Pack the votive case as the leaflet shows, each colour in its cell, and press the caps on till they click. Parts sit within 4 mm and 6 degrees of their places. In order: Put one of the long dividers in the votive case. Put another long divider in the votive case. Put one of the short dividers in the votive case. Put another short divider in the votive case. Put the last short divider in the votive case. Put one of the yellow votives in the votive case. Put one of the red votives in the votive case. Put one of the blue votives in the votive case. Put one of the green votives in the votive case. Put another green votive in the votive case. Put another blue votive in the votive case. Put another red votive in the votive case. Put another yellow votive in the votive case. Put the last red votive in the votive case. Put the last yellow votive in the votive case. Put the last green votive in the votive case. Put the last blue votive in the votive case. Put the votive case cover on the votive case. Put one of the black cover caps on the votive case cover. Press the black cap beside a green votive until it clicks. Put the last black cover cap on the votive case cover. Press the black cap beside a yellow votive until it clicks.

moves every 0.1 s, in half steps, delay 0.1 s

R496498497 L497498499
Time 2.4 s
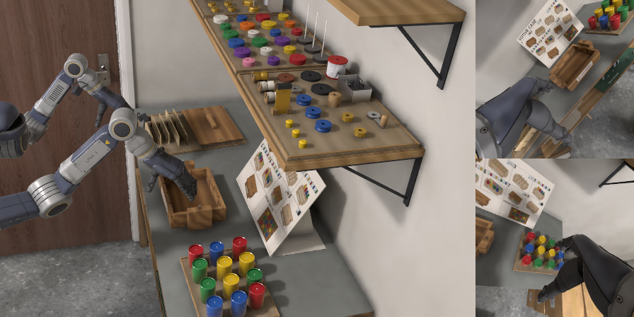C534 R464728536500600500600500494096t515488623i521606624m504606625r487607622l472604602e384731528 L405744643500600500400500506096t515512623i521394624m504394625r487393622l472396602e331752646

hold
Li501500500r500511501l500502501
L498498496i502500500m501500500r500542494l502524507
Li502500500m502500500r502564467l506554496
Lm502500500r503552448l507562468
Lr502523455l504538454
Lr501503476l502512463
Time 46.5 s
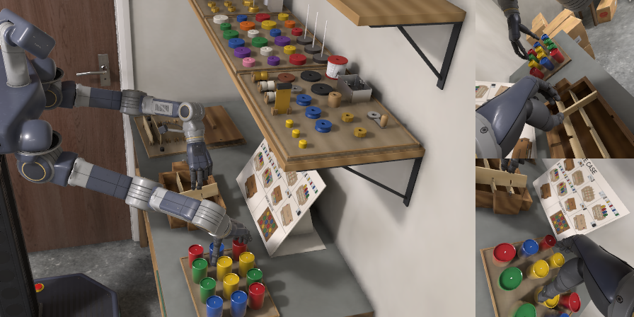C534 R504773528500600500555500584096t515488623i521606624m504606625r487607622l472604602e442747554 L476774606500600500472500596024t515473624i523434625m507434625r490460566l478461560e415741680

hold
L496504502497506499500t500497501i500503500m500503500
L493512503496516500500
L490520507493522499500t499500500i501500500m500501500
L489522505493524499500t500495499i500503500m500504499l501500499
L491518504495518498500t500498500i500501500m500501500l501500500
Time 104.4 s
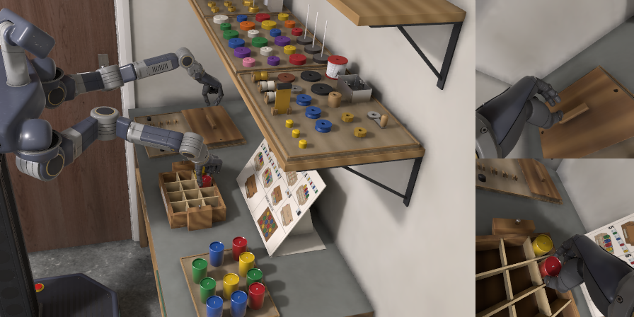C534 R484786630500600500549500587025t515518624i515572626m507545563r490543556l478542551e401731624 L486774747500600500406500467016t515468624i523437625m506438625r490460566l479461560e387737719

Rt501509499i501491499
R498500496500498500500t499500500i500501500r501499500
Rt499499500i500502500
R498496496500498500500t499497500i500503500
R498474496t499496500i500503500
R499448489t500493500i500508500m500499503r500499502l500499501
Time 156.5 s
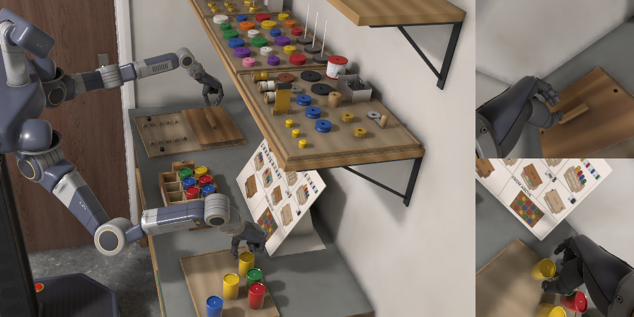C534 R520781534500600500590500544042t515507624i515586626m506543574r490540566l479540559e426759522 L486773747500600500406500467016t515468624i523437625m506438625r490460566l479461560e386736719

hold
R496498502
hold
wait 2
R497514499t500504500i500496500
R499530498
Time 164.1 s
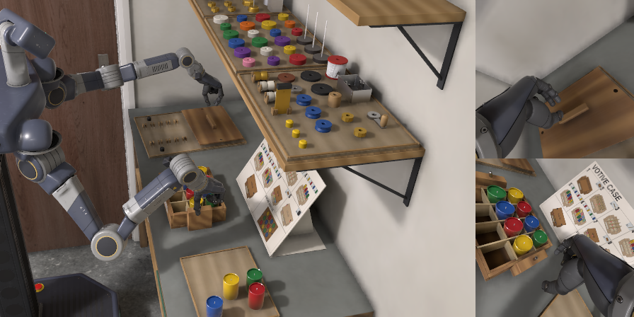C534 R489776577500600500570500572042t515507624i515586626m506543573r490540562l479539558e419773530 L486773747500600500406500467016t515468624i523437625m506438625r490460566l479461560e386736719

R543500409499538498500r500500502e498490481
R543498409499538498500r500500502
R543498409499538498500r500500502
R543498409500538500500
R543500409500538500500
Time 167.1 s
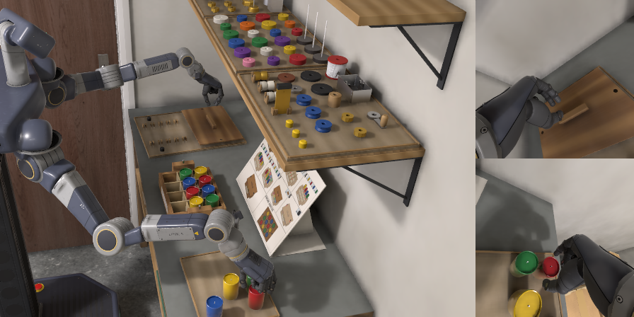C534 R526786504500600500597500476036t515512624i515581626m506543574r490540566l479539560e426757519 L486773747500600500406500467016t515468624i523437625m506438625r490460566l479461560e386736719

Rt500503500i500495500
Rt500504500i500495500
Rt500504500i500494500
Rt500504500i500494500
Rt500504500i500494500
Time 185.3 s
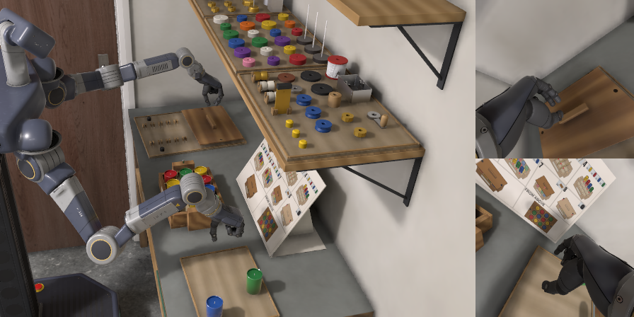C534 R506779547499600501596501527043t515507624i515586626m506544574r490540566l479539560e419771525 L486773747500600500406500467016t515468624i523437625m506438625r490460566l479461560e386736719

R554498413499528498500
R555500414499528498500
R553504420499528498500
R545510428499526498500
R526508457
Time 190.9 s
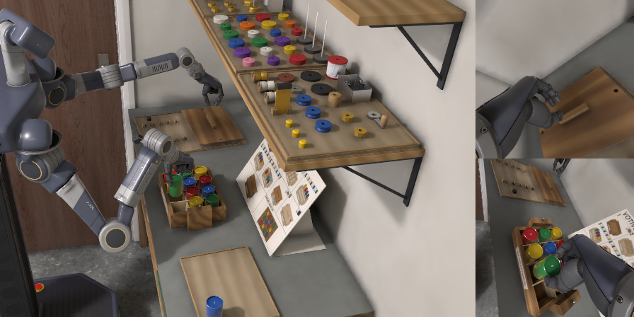C534 R461772608499600500549501587026t515518624i515572626m507545563r490543555l478542551e421776541 L486774747500600500406500467016t515468624i523437625m506438625r490460566l479461560e386736719

hold
hold
hold
R500498496
hold
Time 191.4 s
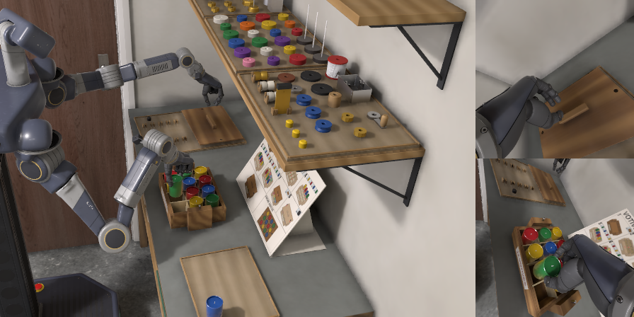C534 R461772608499600500549500587026t515518624i515572626m507545563r490543555l478542551e421776541 L486774747500600500406500467016t515468624i523437625m506438625r490460566l479461560e386736719

hold
hold
R499516498
R499534498
R499540498
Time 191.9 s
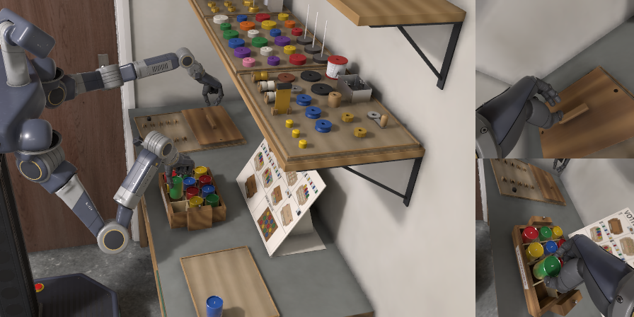C534 R461774608499600500549500587026t515518624i515572626m507545563r490543555l478542551e420777541 L486774747500600500406500467016t515468624i523437625m506438625r490460566l479461560e386736719

R499540498
R497540499
R497538499
R499526498
R499514498
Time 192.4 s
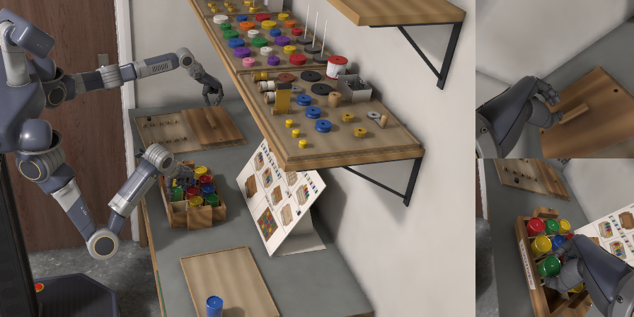C534 R461786608499600500549500587026t515518624i515572626m507545563r490543555l478542551e411784541 L486774747500600500406500467016t515468624i523437625m506438625r490460566l479461560e387736719

hold
hold
hold
R499500498500498500500t500509499i501491499
Rt500501500i500499500
R499500498500498500500t500498500i500501500
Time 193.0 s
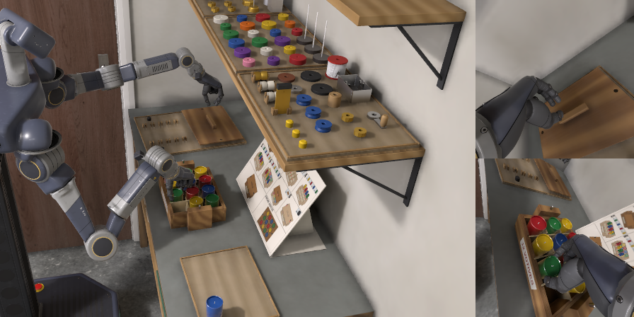C534 R461787608499600500548501588026t515518624i515573626m507545563r490543555l478542551e410784541 L486774747500600500406500467016t515468624i523437625m506438625r490460566l479461560e387736719

R498496496500498500500t500497500i500503500
R500474491t500497500i500504500e520484491
R505454478t500493500i500509500m500499503r500499502l500499501
R515462442500506500500t500492500i500511500m500499507r500496504l501498505
R525480408500512500500t500494500i500508500m500498507r500499505l500499503
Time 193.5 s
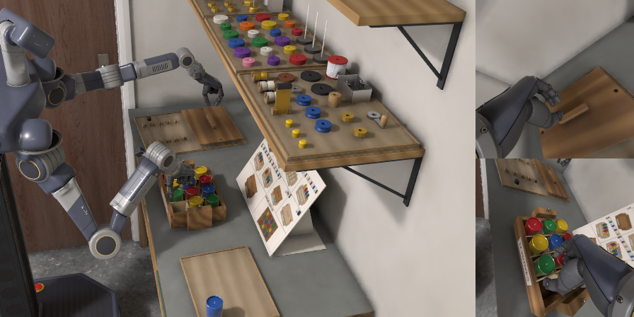C534 R462781604499600500548501588036t515512624i514580626m507544564r490543556l478542551e414781539 L486774747500600500406500467016t515468624i523437625m506438625r490460566l479461560e387736719

R531494392502516499500m500499507r500499503l501498505
R530498391500516500500i501500499m500500505r500500506l500500503
R530500391500516500500
R531500392500516500500m500501502r500499504l500500502
R531500392498518501500t500501500r500500502e488492466
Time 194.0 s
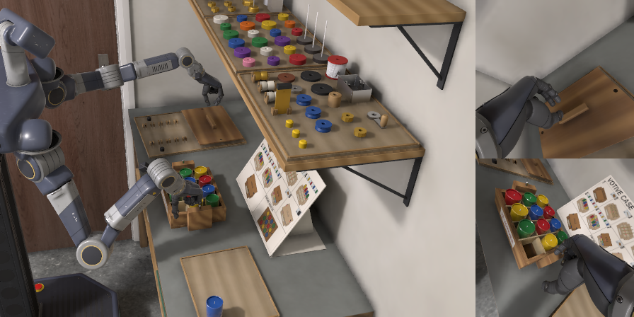C534 R471779576500600501560500580042t515507624i515585625m507543573r490540565l478540557e409782531 L486774747500600500406500467016t515468624i523437625m506438625r490460566l479461560e387736719

R531498392497518499500e492488464
R531498392499516498500l500500501
R529500393500516500500
R531498392500516500500l500499501
R531498392500516500500
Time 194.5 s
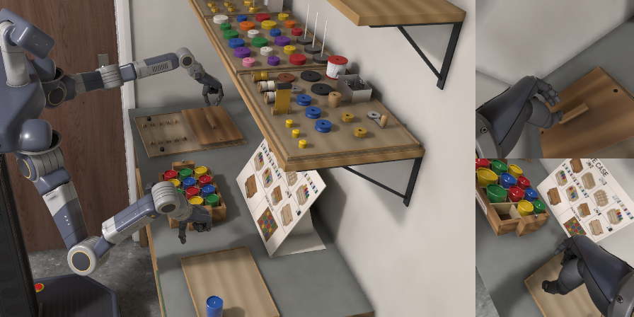C534 R480779547499600500572500569042t515508624i515585625m507544574r490540566l478540559e406779522 L486773747500600500406500467016t515468624i523437625m506438625r490460566l479461560e387736719

R531498392497516499500l501499501
R529500393497516499500l501500500
R529500393499516498500e508468465
R529498393500518500500e510464464
R531498392500518500500e514460469
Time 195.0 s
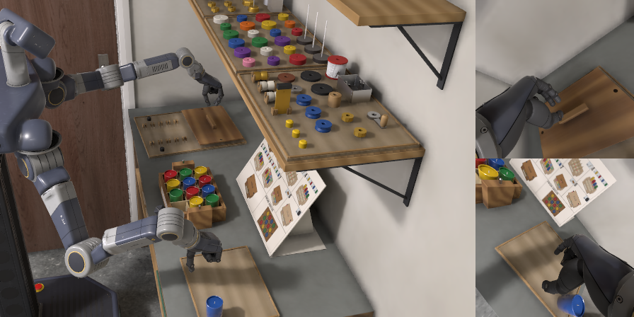C534 R489779517500600500582500558042t515508624i515585625m507544574r490540566l479539560e408772514 L486773747500600500406500467016t515468624i523437625m506438625r490460566l479461560e387736719

R532500394499516498500e516458473
R530506400497516499500
R523510409497516499500
R514506445499510498500
hold
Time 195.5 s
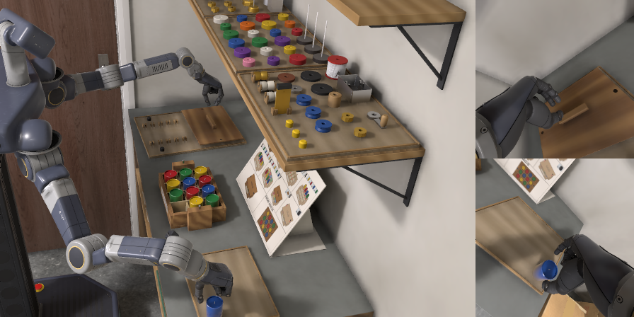C534 R497781490499600501590500544042t515508624i515585625m507544574r490540566l479539559e412760506 L486773746500600500406500467016t515468624i523437625m506438625r490460566l479461560e387736719

hold
hold
hold
hold
hold
R497500504
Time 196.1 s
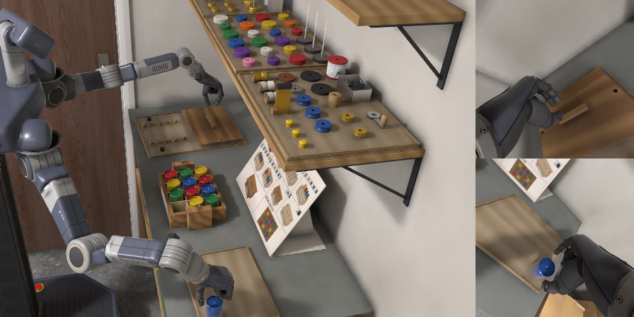C534 R497781490500600500590500544042t515508624i515585625m507544574r490540566l479539559e412760506 L486773746500600500406500467016t515468624i523437625m506438625r490460566l479461560e387736719

hold
hold
hold
R498512501t500504500i499494500
R496526502
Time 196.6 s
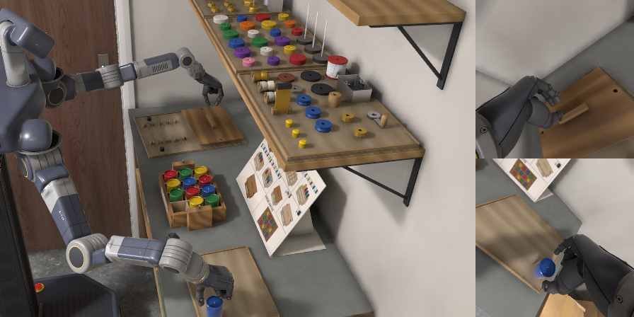C534 R497781491500600500590500544042t515508624i515585625m507544574r490540566l479539559e412761506 L486773746500600500406500467016t515468624i523437625m506438625r490460566l479461560e387736719

R496528502t500504500i500494500
R496518502t500504500i500495500
R496508502i500495500
Rt500503500i500495500
Rt500504500i500496500
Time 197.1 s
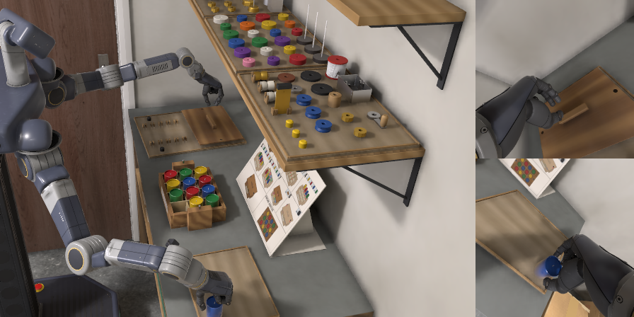C534 R497787491500600500590500544031t515514624i515576625m507544574r490540566l479539559e411763507 L486773746500600500406500467016t515468624i523437625m506438625r490460566l479461560e387736719

Rt500504500i500501500
Rt500504500
Rt500501500
Rt501506499i501493499r500500499
R500492500t501512498i502486498m500500497r500500497l500500498
R500462500t501517497i502482497
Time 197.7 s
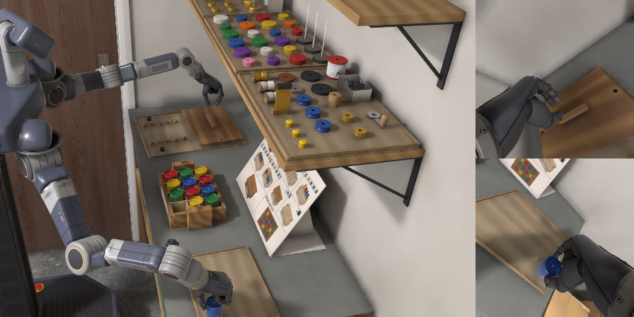C534 R497787491500600500590500544026t515518624i515575625m507544574r490540566l479539559e411763507 L486773746500600500406500467016t515468624i523437625m506438625r490460566l479461560e387736719

R496428502m500500497r500500497l501500497
R494412512t501518497i502483497m500500497r500500497
R490418525m500500497l501501497
R482434551500494500500m500500497r500500497e505492497
R476454576500488500500m500500497l500500498e500508504
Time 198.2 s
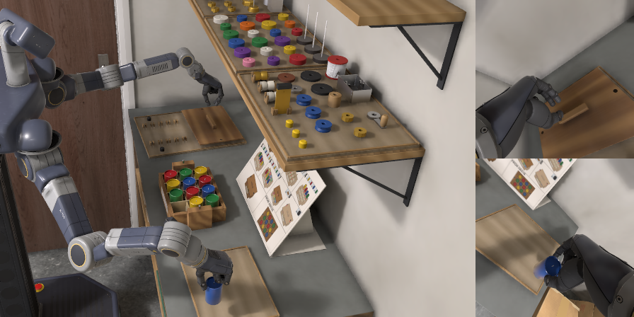C534 R496769495500600500589500545025t515519625i516573625m507544569r491540561l479540555e414758505 L486773746500600500406500467016t515468624i523437625m506438625r490460566l479461560e386736719

R470474592500486500500m500500497r499500497l500500498
R467488598501484502500
R466496600501482502500t502517496m500500497r500501498l500501498
R468498601500480500500
R468498600500480500500
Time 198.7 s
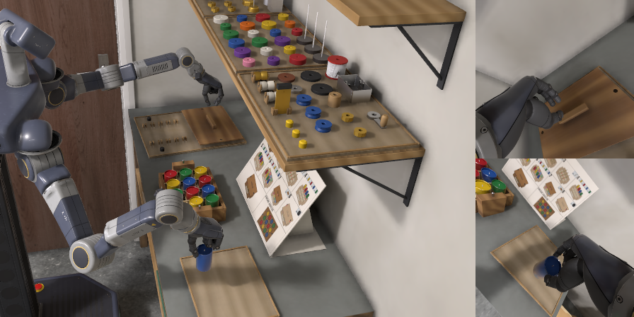C534 R488764520500600499582500557024t515519624i516574626m507544564r490541558l479540552e413764510 L486773747500600500406500467016t515468624i523437625m506438625r490460566l479461560e387736719

R468498600503482501500m500501499r499501499l500501499
R468498600503482501500e503516521
R468498600500482500500e498504505
R467498598500482500500i501482496r500501499e503502507
R467498598503482501500e512506521
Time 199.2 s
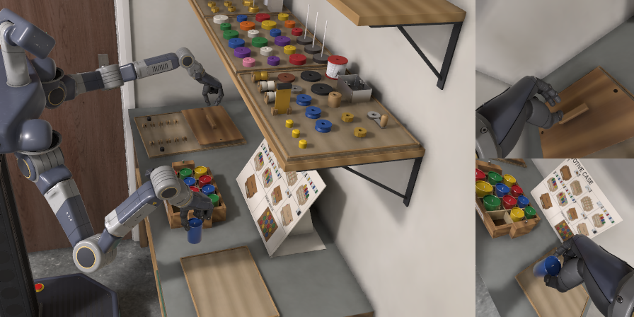C534 R479764547500600499571501571025t515520624i516574626m507545563r490542557l478542551e413769515 L486773747500600500406500467016t515468624i523437625m506438625r490460566l479461560e387736719

R468498600503482501500
R469498599500482500500
R469498599500482500500
R467500598500482500500
R467504598502482499500
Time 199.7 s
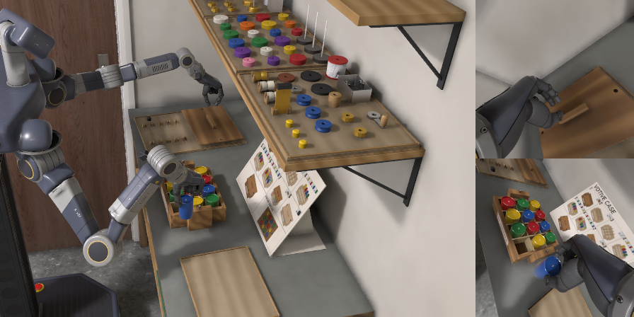C534 R471764575500600499557501582025t516519624i514573625m507545563r490542556l478542551e417771523 L486774747500600500406500467016t515468624i523437625m506438625r490460566l479461560e387736719

R469512592503482501500
R474530572501488502500e501514526
R483542548e485522516
R491530522
R496510506
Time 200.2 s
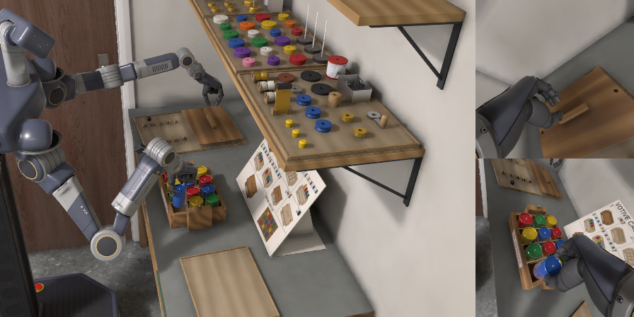C534 R464771594499600499549501587025t516519624i514573625m507545563r490542556l478542551e419774531 L486774747500600500406500467016t515468624i523437625m506438625r490460566l479461560e387736719

Rt500517497r500501500
hold
hold
hold
R498498496
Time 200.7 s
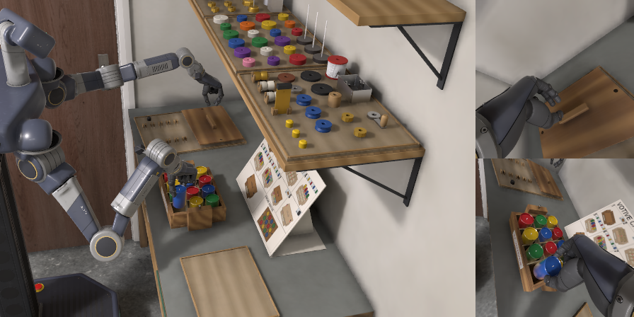C534 R465772595499600500549501587025t515519624i514573625m507545563r490543556l478542551e418775531 L486774747500600500406500467016t515468624i523437625m506438625r490460566l479461560e386736719

R499498494
hold
hold
hold
R498506501
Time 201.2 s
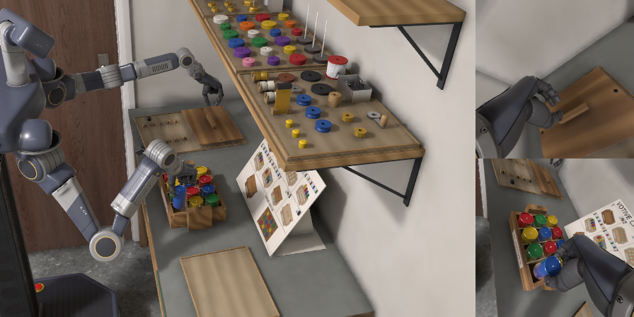C534 R465772594499600500549501587025t515519624i514573625m507545563r490543556l478542551e418775531 L486774747500600500406500467016t515468624i523437625m506438625r490460566l479461560e386736719

R497518504
R497532504
R498542501
R499548498t499517496i503483496
R498546496
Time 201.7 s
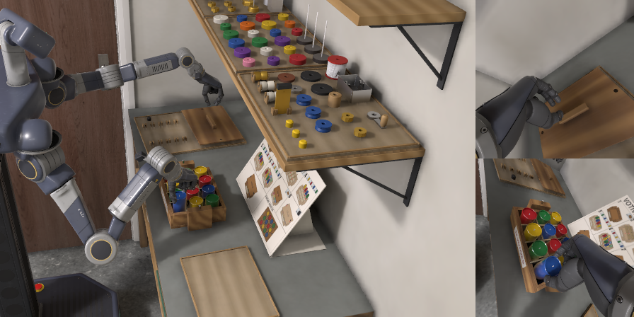C534 R465780595499600500549501587025t515519624i514573625m507545563r490543556l478542551e413779532 L486774747500600500406500467016t515468624i523437625m506438625r490460566l479461560e387736719

R497532499
R497516499
R499506498
Rt503517497
hold
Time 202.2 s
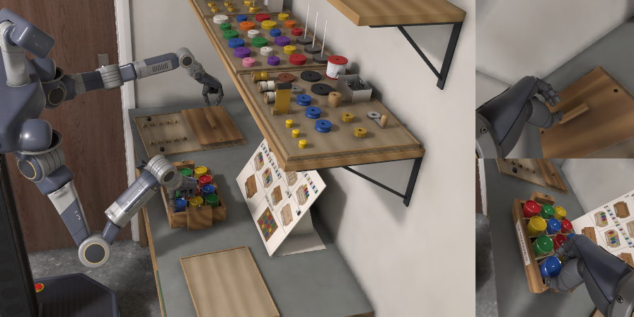C534 R465786595500600500549500587025t513519624i515573625m507545563r490543556l478542551e408783533 L486773747500600500406500467016t515468624i523437625m506438625r490460566l479461560e387736719

hold
R499500498500498500500t501509499i501492499 L499528498t500507500i501493500m500493500
Rt499500500i500500501 L500556496
R499500498500498500500t499499500i500502500 L498568496
R499496498500498500500t499498500i500503500 L497560499i500498500
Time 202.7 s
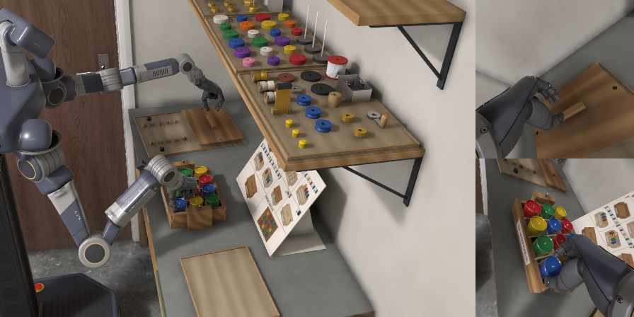C534 R465786595500600500548500588027t514517624i515574626m507545563r490543556l478542551e408783533 L486781746500600500406500467027t515474624i524432625m506432625r490460566l479461560e386739718

R497474499t499497500i500503500 L497538499
R496450497t500493500i500508500m500499503r500499502l500499501
R497438493t501491500i500510500m500499507r500500504l500499504
R497440484t502494500m500498507r500499504l500499503
R495448467m500500506l501499505e523472478
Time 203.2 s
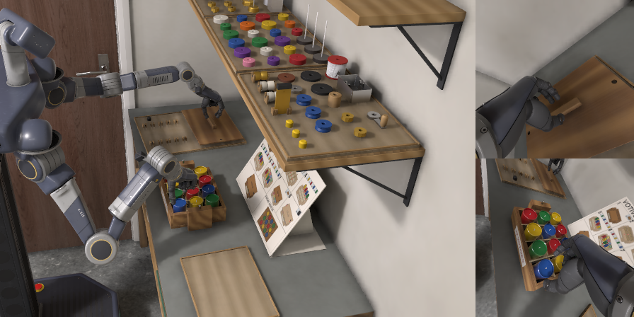C534 R464776594500600500547500588040t514509624i515584626m507544568r490543559l478541553e414779532 L486788746500600500406500467029t515475624i524431625m506431625r490460566l479461560e386744717

R491456449m500500505r500497504l501499504
R489466426r500498504l501499504e492482455
R488478408r500499504e475478428
R486490400500500500500r500500502l500500502e457474414
R485496399500502500500r500500502e447478421
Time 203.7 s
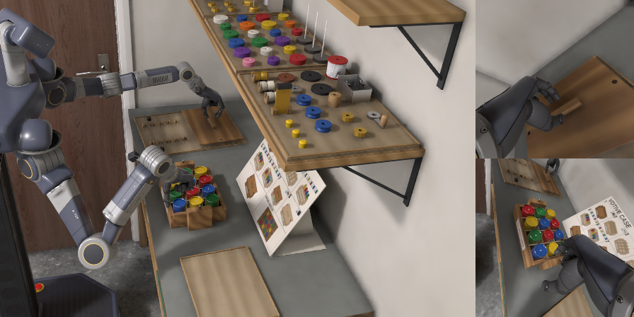C534 R462767576500600500547500588042t515508624i515586626m507543574r490540564l479539559e414772521 L486788747500600500406500467029t515475624i524431625m506431625r490460566l479461560e386744717

R485500399e443480432
R488502408e447482443
R493500443e468486466
Re492494488
R497500499
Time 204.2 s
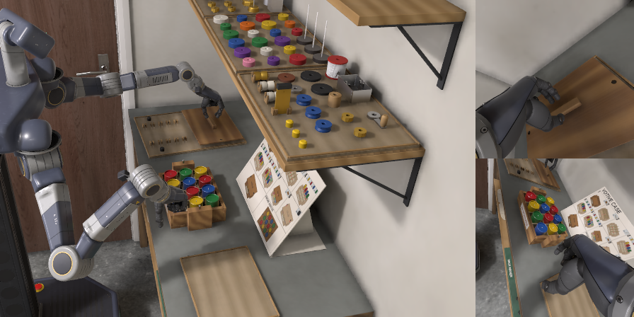C534 R460767554500600500548500588042t515508624i515586626m507543574r490540566l479539560e400768504 L486788746500600500406500467029t515475624i524431625m506431625r490460566l479461560e386744717

hold
hold
hold
L496496497
hold
L496498497
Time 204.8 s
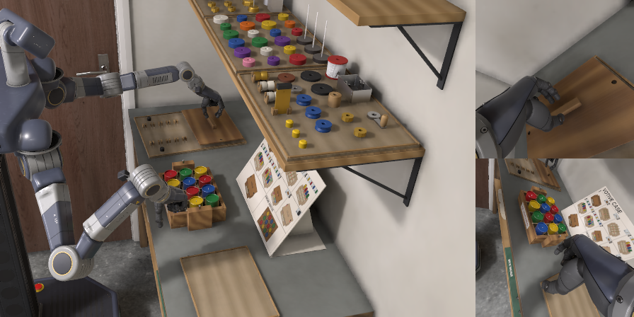C534 R460767555500600500548500588042t515508624i515586626m507543574r490540566l479539560e400767504 L486788746500600500406500467029t515475624i524431625m506431625r490460566l479461560e386744717

hold
R498498501
hold
L497504499t500495500i500505500m500505500
L499512498500498500500
L499518498t500495500i500506500
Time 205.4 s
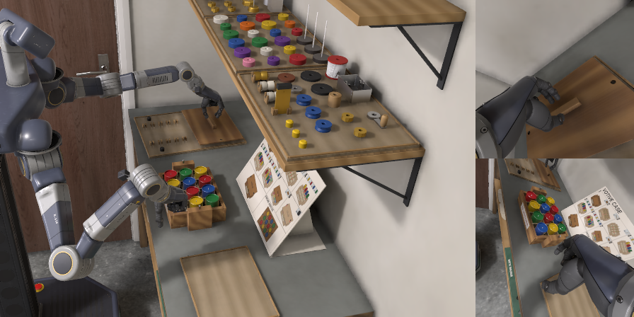C534 R460767555500600500548500588042t515508624i515586626m507543574r490540566l479539560e400767504 L486789746500600500406500467025t515473624i524433626m506433625r490460566l479461560e386744717

L498518496t500496500i500506500m500505500
L496518497t500496500i500506500m500505500
L496518497t500496500i500506500
L496516497t499500500i500502500m501500500
Lt501489497i499506498m500504498r500500499l500500499
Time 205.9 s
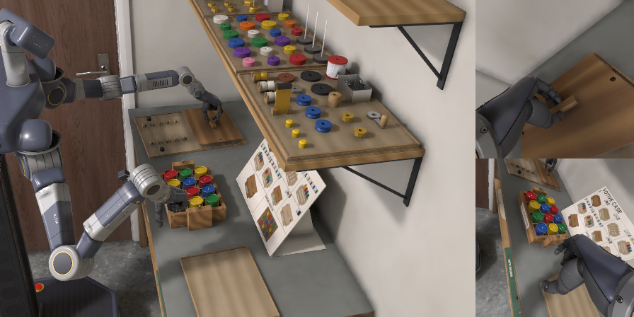C534 R460767555500600500548500588042t515508624i515586626m507543574r490540566l479539560e400767504 L486793746500600500406500466015t515469625i524439626m506439625r490460566l479461560e386746716

Lt502478492i498510496m500509496r500500497l500500497
Lt504471488i497514494m499512494
Lr500500497l501500497
Li497515494m499513494r500500497l501499497
L498480501
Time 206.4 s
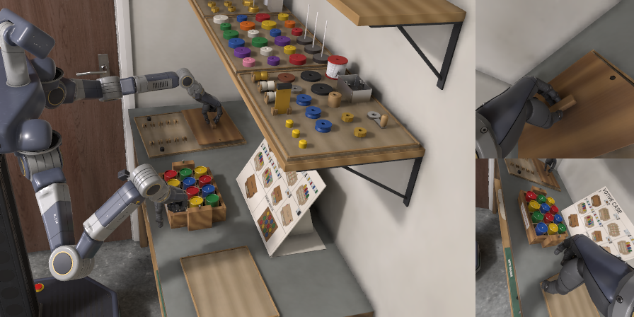C534 R460767555500600500548500588042t515508624i515586626m507543574r490540566l479539560e400767504 L486795745500600500406500466012t515467624i524440625m506440625r490460562l479461556e386747716

L498450501r500500497l500500498
R497500499 L497426495500500500500r500500497l500500498e503464512
L497420484e502462513
L494430463
L491444438r499499498l500499498
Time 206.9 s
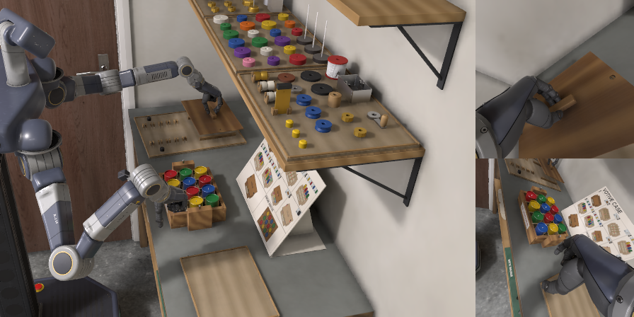C534 R460767555500600500548500588042t515508624i515586626m507543574r490540566l479539560e400768504 L486780743500600500406500466012t515467624i524440625m506440625r491460558l479460553e385741719

L489462417
L487480402500502500500
L487492393r500498499l500499499e497508499
L487496393e505506496
L487498393498502501500e511508490
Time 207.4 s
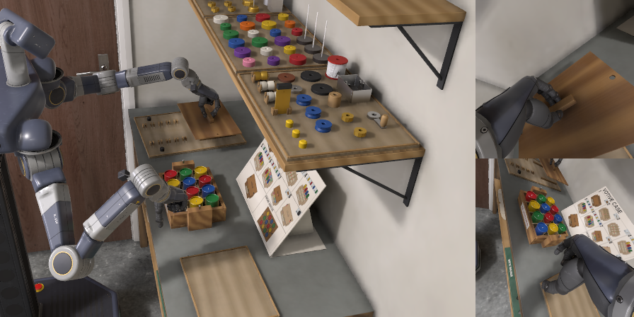C534 R460767555500600500548500588042t515508624i515586626m507543574r490540566l479539560e400767504 L483773719500600501406501467012t515467624i524440625m506440625r490458556l478459551e382742720

L487498393e518506487
L487498393500502500500
L487498393
L487498393
L485498394499502503500e536498474
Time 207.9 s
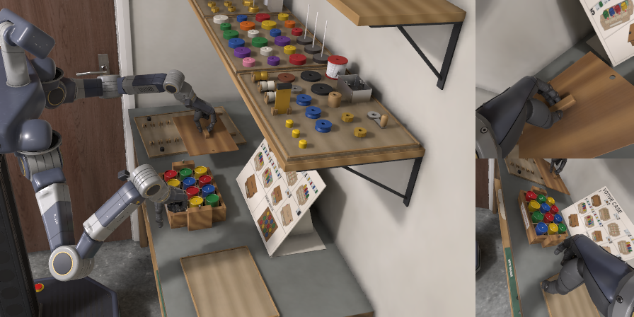C534 R460767555500600500548500588042t515508624i515586626m507543574r490540566l479539560e400768504 L480773687500600500405500468012t515467624i524440625m506440625r490458556l478459551e388745715

L485498394e539494470
L488496395500502500500e541496465
L488498395e543498460
L485498394500502500500e545496454
L485498394500502500500e547494449
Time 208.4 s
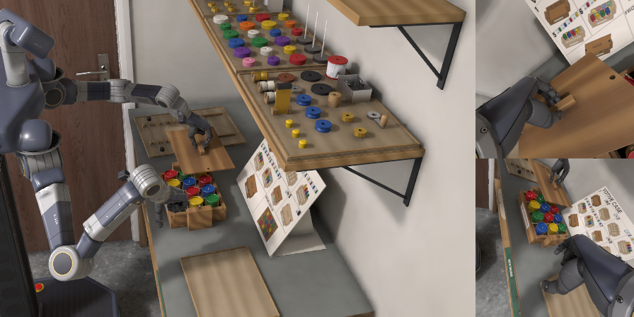C534 R460767555500600500548500588042t515508624i515586626m507543574r490540566l479539560e400767504 L477773661500600500405500469012t515467624i524440625m506440625r490458556l478459551e397744708

L487498393e545494445
L488498395500502500500e544494439
L486496396e542490436
L486498396498502501500e540490430
L487498398
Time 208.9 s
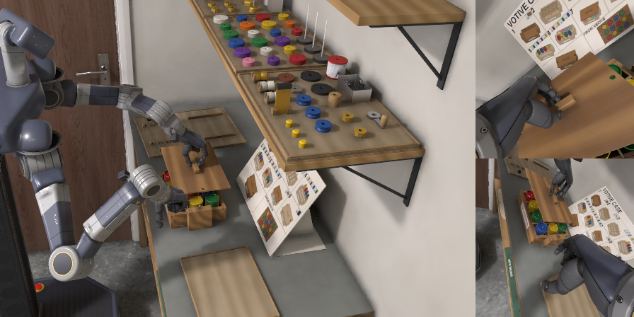C534 R460767555500600500548500588042t515508624i515586626m507543574r490540566l479539560e400768504 L474773632500600500404500471012t515467624i524440625m506440625r490458556l478459551e410742692

L489498421499502498500
L494498463
hold
hold
hold
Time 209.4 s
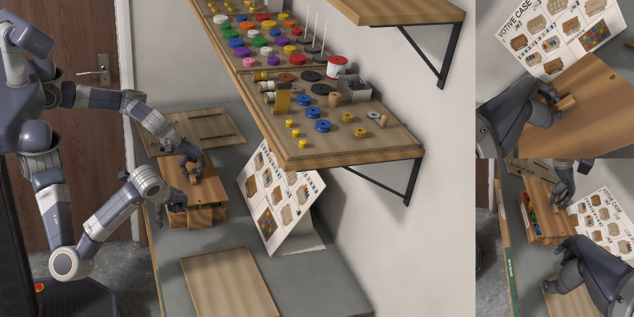C534 R460767555500600500548500588042t515508624i515586626m507543574r490540566l479539560e400767504 L473774618500600500404500472012t515467624i524440625m506440625r490458556l478459551e415741680

hold
hold
L496498502
L497500504
hold
